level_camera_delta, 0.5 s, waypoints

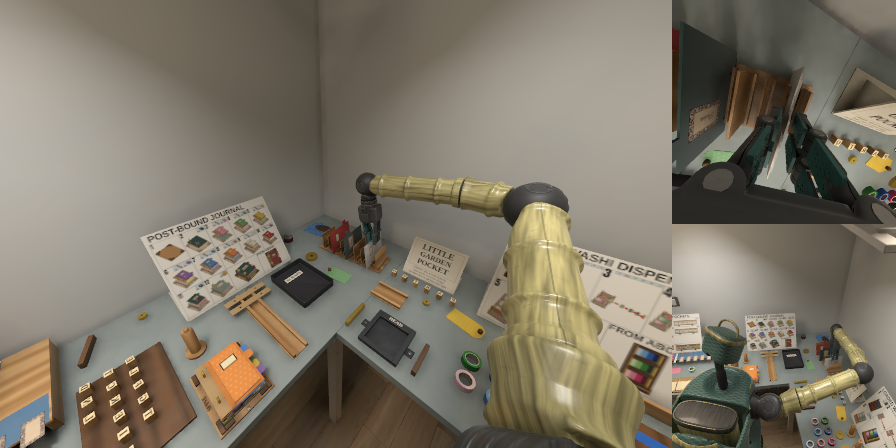R 154 517 779, 16 98 -10, 80 -19 -56, 17. Base. Head -29 30. Camera 634, 0 50 87, 100 0 0

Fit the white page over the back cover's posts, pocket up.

R500500500500500500483 B500500500
